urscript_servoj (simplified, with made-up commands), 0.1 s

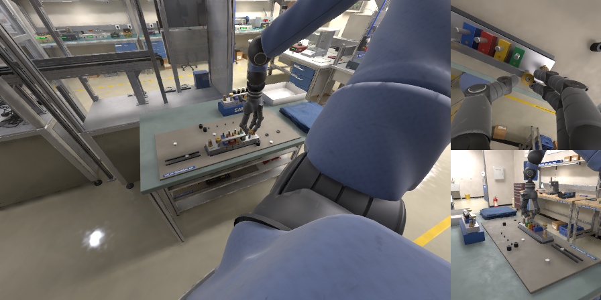R joints 0 132 -26 127 -46 19 -140, 447 -638 106, 0 0 -100, -9 -100 0, 27, tips 0 -25 177, 15 24 178, -15 24 178. Torso joints 596. Base. Head -48 44. Camera 108 -69 585, 48 -53 -70, -74 -67 0
servoj([0.0001, 2.2995, -0.4616, 2.2108, -0.7964, 0.3365, -2.4494])
rq_move(210)
set_thumb([0.000, -0.025, 0.177])
set_index([0.015, 0.024, 0.178])
set_middle([-0.015, 0.024, 0.178])
set_torso([0.596])
set_base([0.000, 0.000, 0.0000])
set_head([-0.8392, 0.7665])

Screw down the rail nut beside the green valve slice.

servoj([-0.0029, 2.2965, -0.4604, 2.2116, -0.7950, 0.3326, -2.4546])
rq_move(209)
set_thumb([0.000, -0.025, 0.176])
set_base([0.000, 0.000, 0.0002])
set_head([-0.8380, 0.7665])
